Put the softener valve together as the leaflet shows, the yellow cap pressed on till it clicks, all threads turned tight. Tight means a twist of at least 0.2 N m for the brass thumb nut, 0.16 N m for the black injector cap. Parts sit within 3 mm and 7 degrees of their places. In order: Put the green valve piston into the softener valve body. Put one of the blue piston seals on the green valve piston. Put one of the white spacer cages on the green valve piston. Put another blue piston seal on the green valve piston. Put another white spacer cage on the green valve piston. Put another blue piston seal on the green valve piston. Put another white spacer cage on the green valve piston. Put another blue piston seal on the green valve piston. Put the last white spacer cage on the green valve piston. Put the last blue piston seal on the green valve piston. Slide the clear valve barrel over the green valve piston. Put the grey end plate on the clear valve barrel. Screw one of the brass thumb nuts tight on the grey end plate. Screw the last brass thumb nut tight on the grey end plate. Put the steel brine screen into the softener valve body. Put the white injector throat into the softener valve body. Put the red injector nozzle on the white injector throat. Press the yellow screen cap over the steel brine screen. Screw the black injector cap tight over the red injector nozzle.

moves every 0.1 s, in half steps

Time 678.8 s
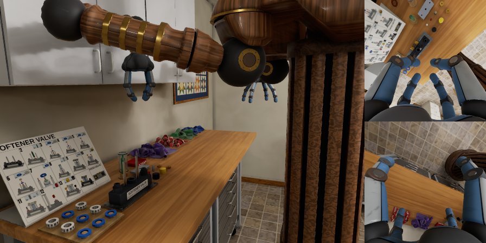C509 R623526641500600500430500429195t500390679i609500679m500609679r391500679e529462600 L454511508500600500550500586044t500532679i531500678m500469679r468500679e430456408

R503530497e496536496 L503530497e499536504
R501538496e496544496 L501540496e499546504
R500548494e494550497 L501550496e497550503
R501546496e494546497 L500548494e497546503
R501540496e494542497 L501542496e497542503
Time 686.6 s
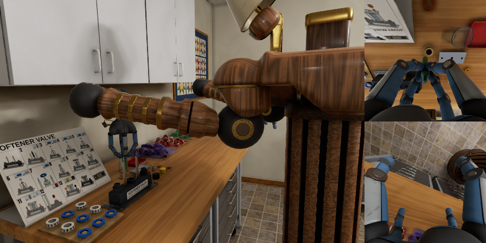C509 R623568641500600500430500429195t500390679i609500679m500609679r391500679e529503600 L428581535500600500465500594016t500518678i518500677m500482678r482500677e429507430

L538492422
L529490435
L513482444
L501472446
L498456434
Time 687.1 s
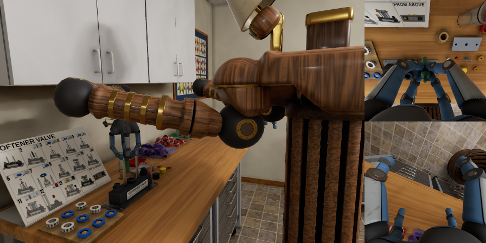C509 R623568641500600500430500429195t500390679i609500679m500609679r391500679e529503600 L433578519499600500465499594016t500518678i518500677m500482678r482500677e428504413

L504442422
L520440417
L533450422
L540482436
L540518453
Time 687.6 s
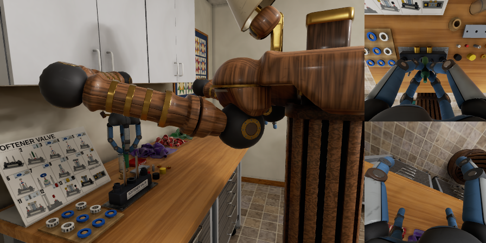C509 R623568640500600500430500429195t500390679i609500679m500609679r391500679e529503600 L439565498499600501465499594016t500518678i518500677m500482678r482500677e431497394

L531540470
L518542484
L508526491i482501490m500517491r517501490
hold
hold
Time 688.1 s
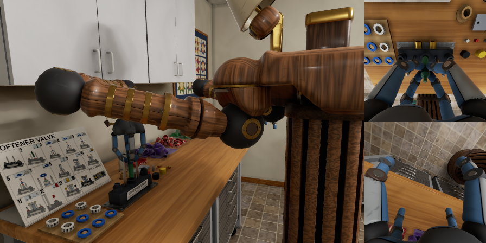C509 R623568641500600500430500429195t500390679i609500679m500609679r391500679e529503600 L443573494500600500465500594016t500518678i518500677m500482678r482500677e431500390

hold
L501500498
L500506500
L500510500
L500510500
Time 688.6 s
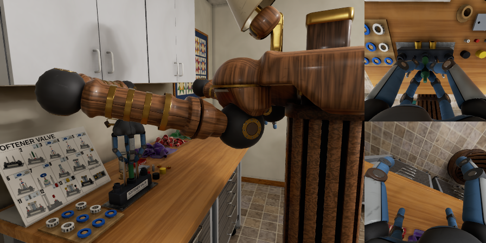C509 R623568641500600500430500429195t500390679i609500679m500609679r391500679e529503600 L443574494500600500465500594016t500518678i518500677m500482678r482500677e431501391

L501508498
L503508497
L501510498
L501510498
L501510496
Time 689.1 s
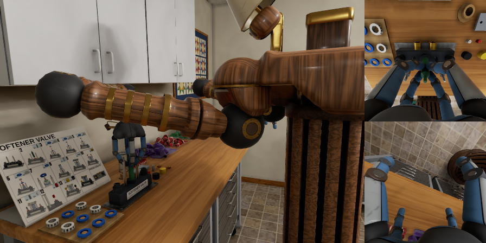C509 R623568641500600500430500429195t500390679i609500679m500609679r391500679e529503600 L443577495500600500465500594016t500518678i518500677m500482678r482500677e430502391

L501510496
L501508498
L501506498
hold
hold
Lt500493496i490501494m500509495r510501494
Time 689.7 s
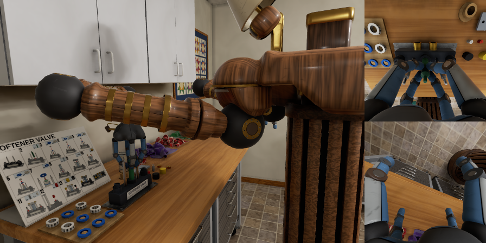C509 R623568641500600500430500429195t500390679i609500679m500609679r391500679e529503600 L443579494500600500465500594016t500518678i518500677m500482678r482500677e430503391

L499500498t500499500i499500500m500501500r501500500
Lt500501500i501500500m500499500r499500500
L501500498t500501500i501500500m500499500r499500500
Lt500502499i502500499m500498499r498500499
L501496496t500503500i502500500m500498500r498500500
L501476496t500509500i509500500m500491500r491500500
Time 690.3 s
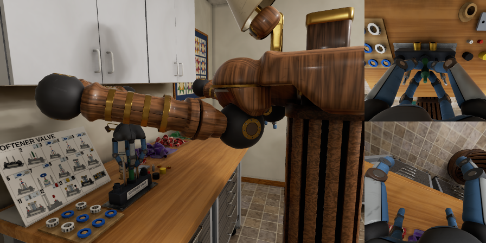C509 R623568641500600500430500429195t500390679i609500679m500609679r391500679e529503600 L443579495500600500465500594021t500520678i521500677m500479678r480500677e430503391

L501452496t500510500i511500501m500489500r489500501e503486497
L499428490t500508500m500491500
L497416476t500502500i503500501m500497500r497500501
L493430446t500504501i505500501m500495501r495500501
L487460418
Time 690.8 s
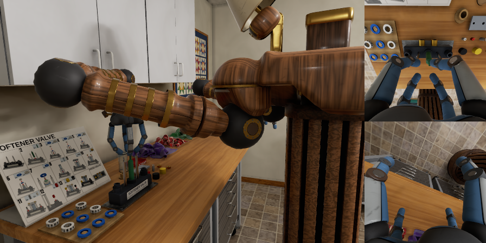C509 R623568641500600500430500429195t500390679i609500679m500609679r391500679e529503600 L442562489500600500465500594043t500531679i531500679m500469678r469500678e434495384

L480494402
L479524400
L483552411
L487572427
L488584437
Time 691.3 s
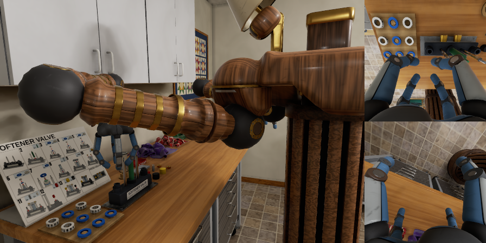C509 R623567640500600500430500429195t500390679i609500679m500609679r391500679e529503600 L437568467500600500465500594049t500534679i535500679m500465679r465500679e441503360

L489590441
L492590442e518562449
L492584444
L493568456
L495548468
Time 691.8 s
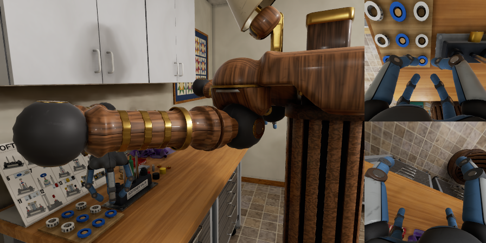C509 R623567640500600500430500429195t500390679i609500679m500609679r391500679e529503600 L434594450500600500465500594049t500534679i535500679m500465679r465500679e447517347

L499524484
hold
hold
L502498499
hold
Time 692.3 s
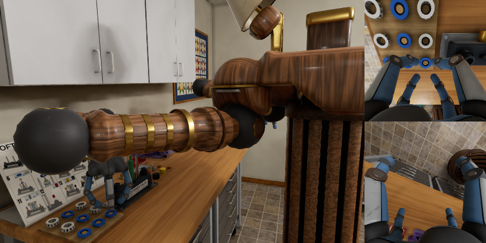C509 R623568641500600500430500429195t500390679i609500679m500609679r391500679e529503600 L434597448500600500465500594049t500534679i535500679m500465679r465500679e448519345

hold
L500500500
hold
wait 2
L502518499
L502536499t500496500i497500500m500503500r503500500
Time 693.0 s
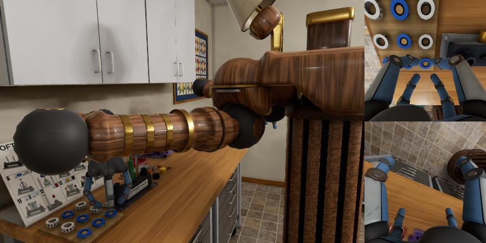C509 R623568641500600500430500429195t500390679i609500679m500609679r391500679e529503600 L433599449500600500465500594049t500534679i535500679m500465679r465500679e447520346

L502542499t500494500i491500500m500509500r508500500
L501538498t500494500i494500500m500506500r510500500
L501522498t500494500i494500500m500506500r505500500
Lt500498499i498500499m500502499r501500499
L502500499t500495497i491500496m500509496r507500496
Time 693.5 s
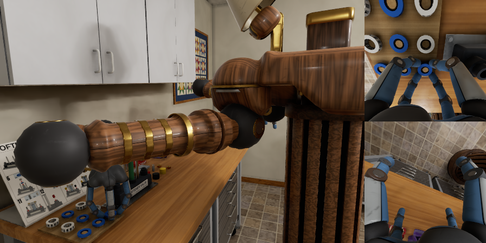C509 R623568641500600500430500429195t500390679i609500679m500609679r391500679e529503600 L433606449500600500465500594037t500528680i529500680m500471680r472500679e447524346

Lt500491494i485500492m500515492r513500493
Lt500492496i487500494m500513494r511500495
Li488500495
L502496499
L503478503
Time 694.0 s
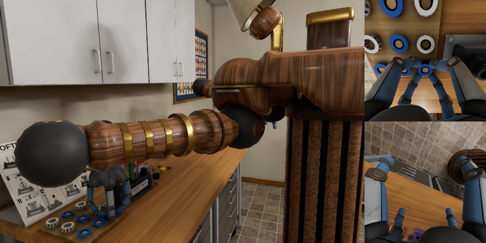C509 R623568641500600500430500429195t500390679i609500679m500609679r391500679e529503600 L433607449500600500465500594035t500527678i528500679m500472679r473500678e447524346

L505454509i488499495
L507428519
L508410529
L509404539i487499494m501512494
L512406549t500491496i486499493m501514493r512500494e476454547
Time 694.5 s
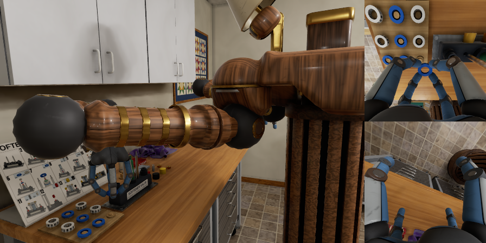C509 R623568641500600500430500429195t500390679i609500679m500609679r391500679e529503600 L435587455500600500465500594035t500527678i528500679m500472679r473500678e444512351

L512412557t500490495i484499492m501516492r514500493
L514416563t500489495r515500493
L515418566
L518422568i483499492r514500494
L517432574
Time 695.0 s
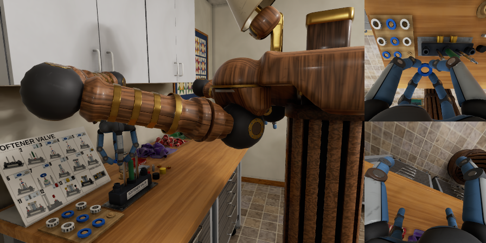C509 R623568641500600500430500429195t500390679i609500679m500609679r391500679e529503600 L439564473500600500465500594034t500527678i528500679m500473678r473500678e438499368

L518448578
L518484578t500492496i486499493m500514494r512500495
L517520572t500493497i487499494m500512495r510500496
L513540552t500491496i486499493m500514494r512500495
L507540531i484499492m501516492r514500493
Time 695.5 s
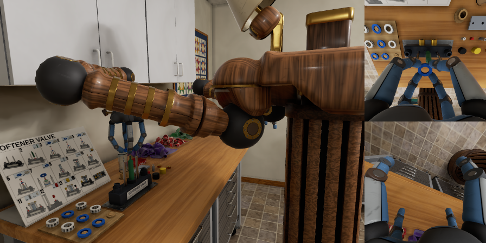C509 R623568641500600500430500429195t500390679i609500679m500609679r391500679e529503600 L443563493500600499465501594035t500527678i527500679m500472679r473500678e433495389

L505524511t500490495m501517492
hold
Lt500491496i486498493m500514493r512501494
Lt500493497i488498495m500511495r509501496
L499502498
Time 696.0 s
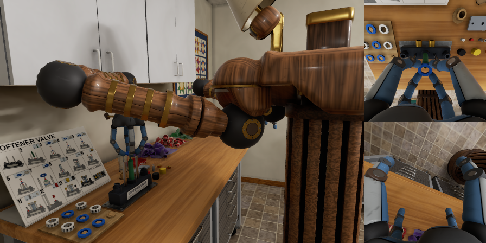C509 R623568641500600500430500429195t500390679i609500679m500609679r391500679e529503600 L443566494500600500465500594035t500527678i528500679m500472679r473500678e432497391

L499516498r509500496
L501532498i488499494
L503544497
L501552498
L501566496
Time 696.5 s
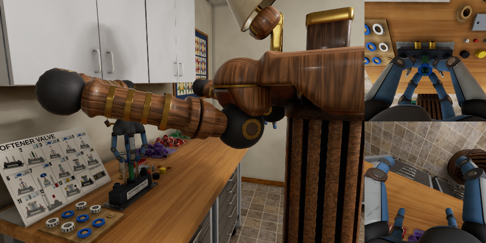C509 R623568641500600500430500429195t500390679i609500679m500609679r391500679e529503600 L443575495500600499465501594035t500527679i528500679m500472679r473500678e431501391

L501574498e488552501
L501568498i487499494m501512494r510500495
L501554496t500491496i486499494m501514494r512500495
L501538496502502501500t500490495i484499492m501516492r514500493
L503526497i483499492
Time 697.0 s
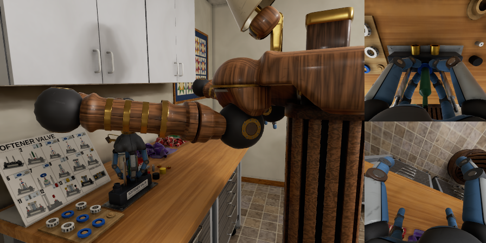C509 R623568641500600500430500429195t500390679i609500679m500609679r391500679e529503600 L443592494500600500465500594035t500527678i528500679m500473678r473500678e429511391

L501512498
Lt500490495
hold
L501502498
Lt500492497i487499494m501512495r510500496
L501500498t500497499i496500498m500504498r503500499
Lt500501500i501500500m500499500r499500500
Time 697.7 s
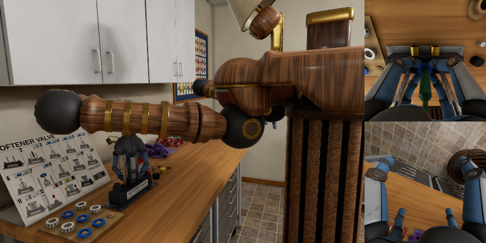C509 R623568641500600500430500429195t500390679i609500679m500609679r391500679e529503600 L443593494500600500465500594037t500528679i529500679m500471678r472500678e429512391

L501500498t500501500i501500500m500499500r499500500
Lt500502500i501500500m500499500r498500500
Lt500502500i502500500m500498500r498500500
L501494498t500505500i505500500m500495500r495500500
L501478498t500505500r495500500
L501458498
